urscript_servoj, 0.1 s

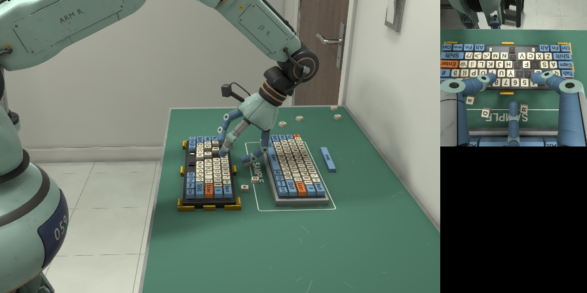R joints -21 56 72 10 81 -44, 435 223 60, -56 0 -83, 41 87 -28, 65, tips 0 -41 143, 35 20 143, -35 20 143. Torso joints 318. Base. Camera 379 -752 540, 3 90 -43, 100 -4 0
servoj([-0.3633, 0.9770, 1.2542, 0.1831, 1.4066, -0.7671])
rq_move(137)
set_thumb([0.000, -0.041, 0.143])
set_index([0.035, 0.020, 0.143])
set_middle([-0.035, 0.020, 0.143])
set_torso([0.318])
set_base([0.000, 0.000, 0.0000])

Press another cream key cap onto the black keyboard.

servoj([-0.3642, 0.9974, 1.2571, 0.1840, 1.3820, -0.7718])
set_index([0.036, 0.021, 0.143])
